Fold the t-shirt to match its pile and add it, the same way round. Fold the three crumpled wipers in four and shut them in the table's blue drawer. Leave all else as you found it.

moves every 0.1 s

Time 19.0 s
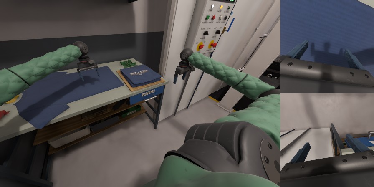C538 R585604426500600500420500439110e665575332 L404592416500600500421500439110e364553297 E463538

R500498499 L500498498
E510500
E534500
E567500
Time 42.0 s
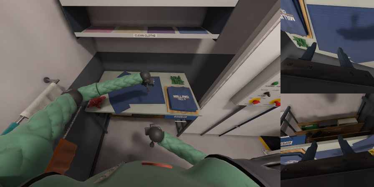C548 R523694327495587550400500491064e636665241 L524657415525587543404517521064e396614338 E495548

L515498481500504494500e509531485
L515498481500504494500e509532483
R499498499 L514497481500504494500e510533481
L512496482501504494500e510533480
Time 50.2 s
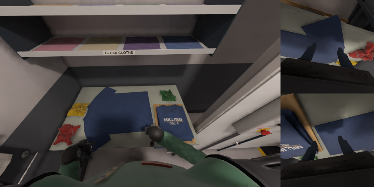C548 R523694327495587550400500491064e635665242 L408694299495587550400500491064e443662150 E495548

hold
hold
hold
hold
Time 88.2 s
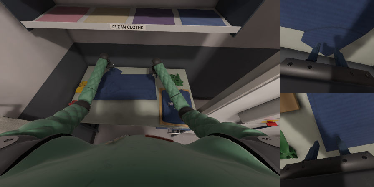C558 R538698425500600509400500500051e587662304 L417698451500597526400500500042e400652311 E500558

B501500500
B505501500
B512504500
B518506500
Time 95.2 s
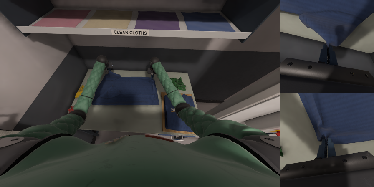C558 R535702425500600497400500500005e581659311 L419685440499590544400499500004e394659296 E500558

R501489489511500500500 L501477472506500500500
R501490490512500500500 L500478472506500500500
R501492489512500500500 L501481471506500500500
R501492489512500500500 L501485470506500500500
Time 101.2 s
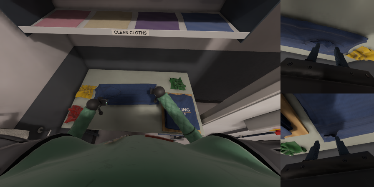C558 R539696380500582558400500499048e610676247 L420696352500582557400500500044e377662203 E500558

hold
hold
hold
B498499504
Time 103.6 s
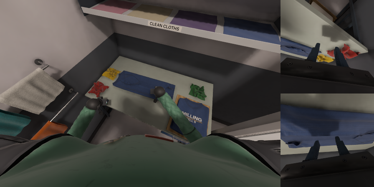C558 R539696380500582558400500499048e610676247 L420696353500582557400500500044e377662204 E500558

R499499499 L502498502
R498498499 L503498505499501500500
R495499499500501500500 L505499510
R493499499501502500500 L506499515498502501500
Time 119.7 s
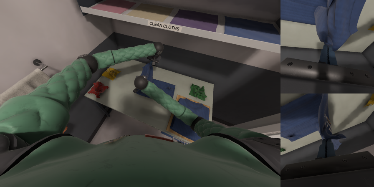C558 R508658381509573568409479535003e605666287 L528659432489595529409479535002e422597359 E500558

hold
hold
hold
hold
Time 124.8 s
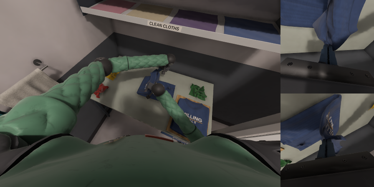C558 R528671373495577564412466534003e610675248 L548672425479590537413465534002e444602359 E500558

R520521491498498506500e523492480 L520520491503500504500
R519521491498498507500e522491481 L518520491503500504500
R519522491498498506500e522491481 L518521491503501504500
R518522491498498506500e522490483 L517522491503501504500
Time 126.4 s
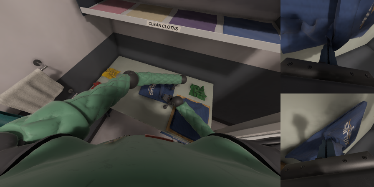C558 R554705363465576555423444530003e638659225 L573705416463578551423443530002e484615345 E500558

R504504497500499501500 L503504497
hold
hold
hold
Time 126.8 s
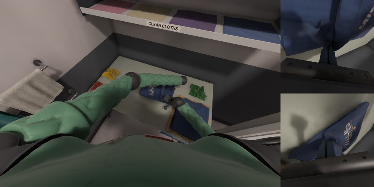C558 R556707363464576554424442530003e639658224 L574707415462577551423443529002e486616344 E500558

hold
R499499499
R497499499
hold
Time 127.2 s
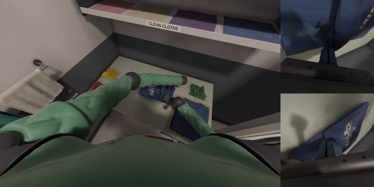C558 R555707363464576554424443530003e639659224 L574707415462577551423443529002e486616344 E500558

hold
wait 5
L498498499
R498498499 L497498499 B500500499
R497498500500499500500 L496498500 B500501498
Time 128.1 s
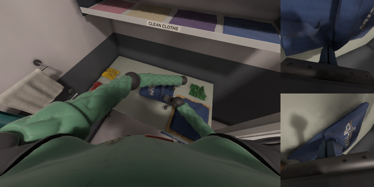C558 R555707363464576554424443530003e639659224 L574707415462577551423443529002e485616344 E500558

R496498501 L496498501 B500501496
R495499501500499500500 L494498502500499500500 B499502495
R495499501500499500500 L493498502 B499502494
R494498502500498500500 L491498503500498500500 B499502493
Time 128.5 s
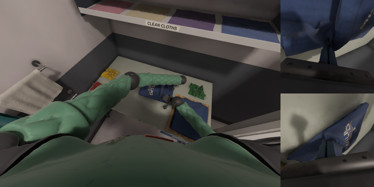C558 R554707364463576554423443528003e639659226 L572707416461577550423443529002e484616344 E500558

R493498503 L490498504e505498500 B500503491
R493499504500498500500 L488498505500498500500 B500503490
R491499504500498500500 L486498506501498500500 B499503489
R490498504500497500500 L486499505500497500500 B499504488
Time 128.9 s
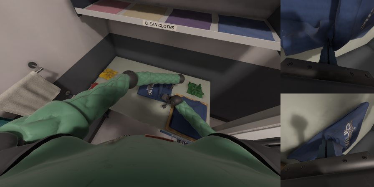C558 R551707366462576552422443526003e638660229 L568707419460577549422443526002e482615346 E500558

R490498503500497500500 L486498504500497500500 B499505486
R489498504500497500500 L484497506500497500500 B499505485
R488499505500497500500 L482498507500497500500 B499505485
R487499506500497500500 L480498508500497500500 B499505484
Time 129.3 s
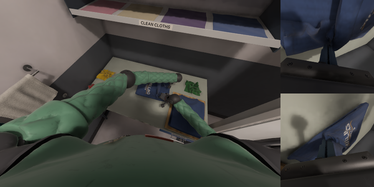C558 R547707367460576551421443523003e637661233 L563707421458577548422443523002e478615347 E500558

R487499506500496500500 L480499507500497500500 B499505483
R487498506500496500500 L479499507501496500500 B499506481
R486498506500496500500 L478498507501496500500e497498502 B499506480
R484498506500496500500 L477498508500496500500 B498507480
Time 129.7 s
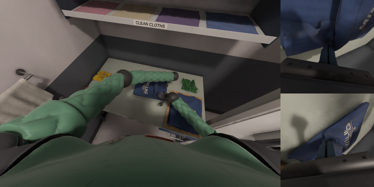C558 R541707371457576548420443519003e635662239 L553707425455577546420443518002e472615349 E500558

R484498505500496500500 L476497508500496500500 B498507479
R483498505500496500500 L474498507500496500500 B499507478
R482499506500495500500 L474497507500496500500 B499507478
R482499507500495500500 L473499509500495500500 B498507477
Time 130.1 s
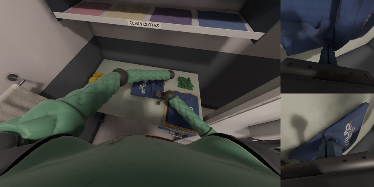C558 R535707373454576546419443514003e633664245 L543707428453577543419443514002e465615351 E500558

R482499506500495500500 L473499508500495500500 B498507476
R482498505500495500500 L472498506500495500500e491499503 B499508475
R481498506500495500500 L470498506500495500500 B499508475
R479498505500495500500 L470497507500495500500 B498508475
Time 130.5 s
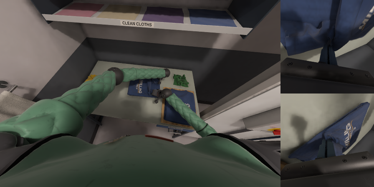C558 R528707376451576542418443508003e630665251 L532707431450577539418443508002e458614352 E500558

R479498505500495500500 L470498506500495500500 B498508475
R480498504500495500500 L470498504500495500500 B498509474
R480499504500495500500 L469499504500495500500 B498509474
R479499504500495500500e492500521 L469498504500495500500e489499501 B498508474
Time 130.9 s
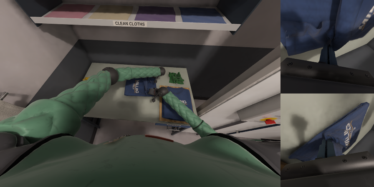C558 R520707378448576539418443502003e626666257 L520707434447577535418443502002e450615353 E500558

R479499504500495500500 L468498504500495501500e489498501 B499508474
R480498504500495500500 L469498503500495500500e489499502 B499508474
R479499503500494500500 L469499503500494500500 B498509474
R478498502500494500500 L468498502500495500500 B498509474
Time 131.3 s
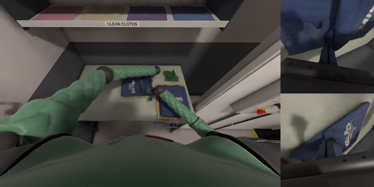C558 R511707380445576534418443496003e622666264 L507707435444577531418442496002e441614353 E500558

R479498501500495500500 L469498500500495500500 B498508474
R479498501500495500500 L469498500500495500500 B498508474
R480499501500495500500 L471498500500495500500 B499508475
R480498502500495500500 L470499500500495500500e488500499 B499508475
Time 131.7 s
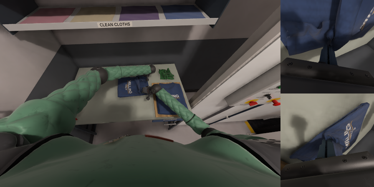C558 R503707381443576530419443490003e618667270 L495707436442577527419443490002e432614353 E500558

R479499501500495500500 L471499500500495500500e489499500 B498508475
R480499500500495500500 L470498499500495500500e488500499 B498508476
R482498499500496500500 L472498498500495500500e489500498 B499507477
R481498499500496500500 L472498497500496500500 B499507477
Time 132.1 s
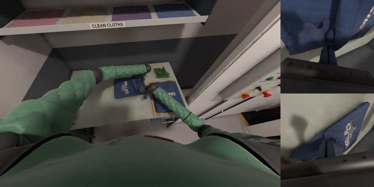C558 R496707382441576527419443485003e614668273 L485707436441577523420443485002e425613353 E500558

R481499499500495500500 L474499497500496500500 B498507478
R482498499500495500500 L474499497500496500500 B498507479
R483498499500496500500 L475498497500496500500 B499507479
R483499498500496500500 L475498497500496500500 B499507479
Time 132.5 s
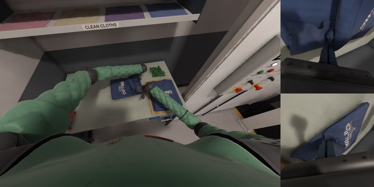C558 R488707382439576522421443479003e610668278 L473707435439577519421443480002e416613351 E500558

R484499498500496500500 L477499496500496500500 B499506481
R486498498500497500500 L478498496500496501500 B499506482
R487498498500497500500 L479498496500496501500 B499506483
R487499498500497500500 L481498496500497500500e494499499 B499505483
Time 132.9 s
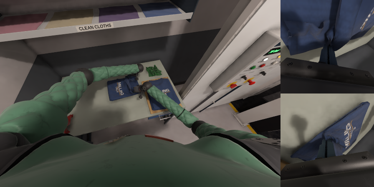C558 R482707381438576519422443475003e606668281 L464707434438577516422442475002e410614349 E500558

R487499498500497500500 L482499496500497500500e495498499 B499505485
R489499498500497500500 L484498496500497500500 B499504486
R490498498500497500500 L485498496500497500500 B499504487
R491498498500497500500 L486498496 B499504488
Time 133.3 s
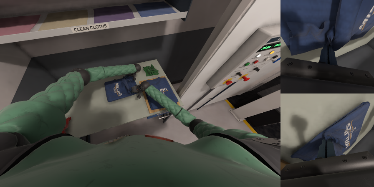C558 R477707381437576517423443472003e604668284 L457707432437577513423442472002e405613348 E500558

R492498498 L488498497500498500500 B499504489
R492499498500498500500 L489499497500498500500 B499503490
R493499497 L491498497 B499503492
R495499498 L492498497501499500500 B499502493
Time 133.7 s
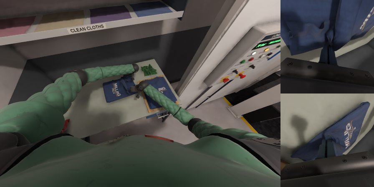C558 R474707380437576515424443470003e601668285 L453707431437577511424442470002e401613346 E500558

R496498498500499500500 L494498497501499500500 B500502494
R497498498 L495499497500499500500 B500501495
R498499499500499500500 L497499498 B500501496
R499499499 L498498499
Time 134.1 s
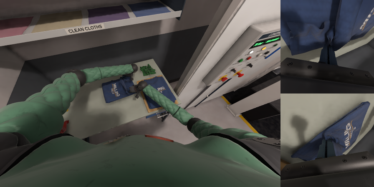C558 R472707380437576514424443469003e601669286 L450707431437577511424443469002e400613346 E500558

hold
hold
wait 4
R501498499 L501498499
R503498500 L503498500
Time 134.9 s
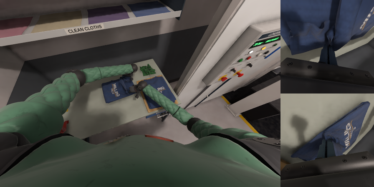C558 R472707380437576514424443469003e600669286 L450707431437577511424443469002e399613346 E500558

R505498500 L505498501
R507498501 L507498502
R509498501 L508497502
R510498502 L510497502
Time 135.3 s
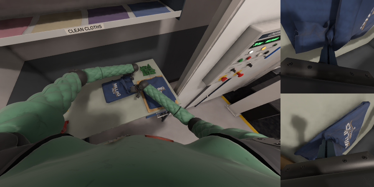C558 R475706381437576514424443469003e602668286 L453707432437577511424443469002e402613346 E500558

R511497502 L511497503
R511497502 L511498504
R512497502 L511498504
R512498503 L512498504
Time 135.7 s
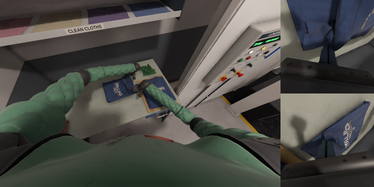C558 R479706382437576514424443469003e605667286 L457706434437577511424443469002e406614348 E500558

R512498503 L511497504
R511497503 L510497503
R510497502 L510498503
R508497502500500500511 L508498502500500500512
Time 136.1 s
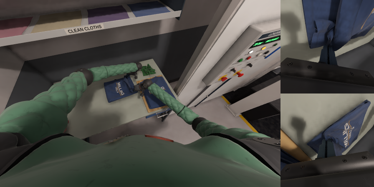C558 R484705384437576514424443469003e608666286 L461706436437577511424443469002e411614349 E500558

R507498502 L507498502
R506497502500500500521 L506498502500500500522
R508496502 L509498503
R511495503500500500510 L511497503501500500510e521499505
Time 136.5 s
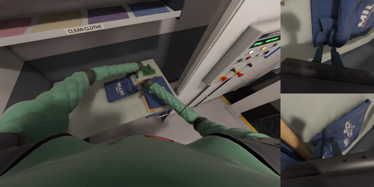C558 R487704385437576514424443469024e610665286 L464706437437577511424442469024e414614350 E500558

R514493504 L514495505
R514491505500500500510 L516494506500500500510
R512489505 L514493504
R508488503 L509492502
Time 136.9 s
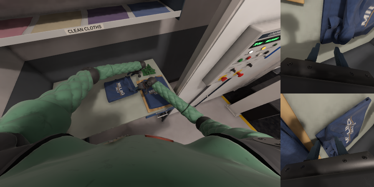C558 R492702387437576514424443469044e614663287 L470705439437577511425442469044e420613351 E500558

R504486501 L504488500
R500484500 L501484499
R498481500 L498478498
R498479499 L498475498
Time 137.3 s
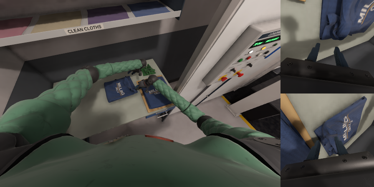C558 R493696388437576514424443469044e615662288 L471698440437577511424442469044e419611352 E500558

R498479499 L498473498e498488506
R498481499 L498474498
R498484499 L499478499
R499489500 L500485499
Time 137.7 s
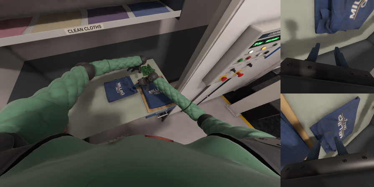C558 R493688388437576514424443469044e616660290 L471689439437577511424443469044e415606354 E500558

L499491499
R499497499
hold
hold
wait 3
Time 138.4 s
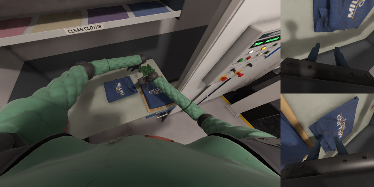C558 R493687388437576514424442469044e616660290 L471687439437577511424442469044e414605354 E500558

R500499499
hold
Le509514495
L500498499e510527488
Le512534484
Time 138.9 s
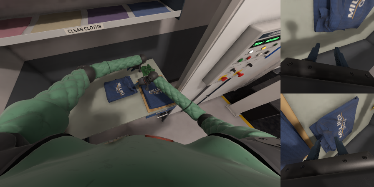C558 R493687388437576514424442469044e616660290 L471686440437577511424443469044e414610352 E500558

Le514532484
Le516531484
Le518531483
Le520529484
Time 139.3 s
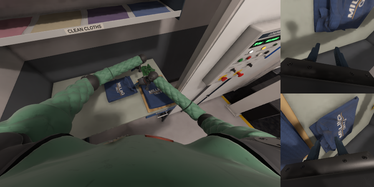C558 R493687388437576514424442469044e616660290 L471686440438577510424443469044e417624344 E500558

Le521527484
Le522525484
Le524524484
Le526522484
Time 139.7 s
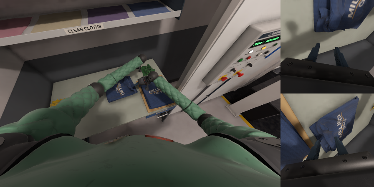C558 R493687388437576514424442469044e616660290 L471687440437577510424443469044e424635337 E500558

L499498499e521514489
Le514505497
hold
L499499499
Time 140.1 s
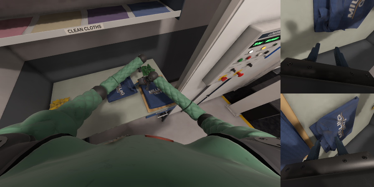C558 R493687388437576514424442469044e616660291 L471687440437577511424442469044e427640334 E500558

hold
hold
R499498499e489505499
Re478514490
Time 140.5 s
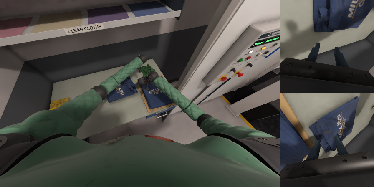C558 R493687388437576514424442469044e615661290 L471687440437577511424442469044e427640333 E500558

Re469520484
Re466521483
Re464519484
Re463518484
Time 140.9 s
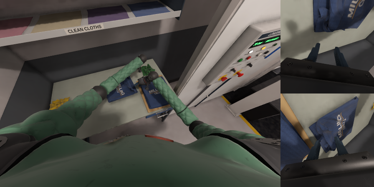C558 R493687388436576514424442469044e603670281 L471687440437577511424442469044e428640334 E500558

Re466514487
hold
hold
hold
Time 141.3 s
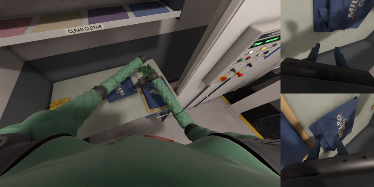C558 R493687388436576514424442469044e595673277 L471687440437577511424442469044e428640334 E500558

R497500498500500499500 L498499498501500499500
R494500497501500498500 L494499496501500498500
R489500495501500497500 L489500494501500497500
R485501493501500495500e487501506 L485501493501500496500
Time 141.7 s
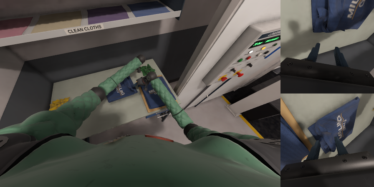C558 R490687387439578514423445469044e594674277 L468687438439579512423445468044e425641332 E500558

R480502492501500494500 L480502491501500494500
R476503491502499493500 L476503489502500493500
R472503489502499492500 L473504487502500492500
R470504488502500491500 L471505485502499491500
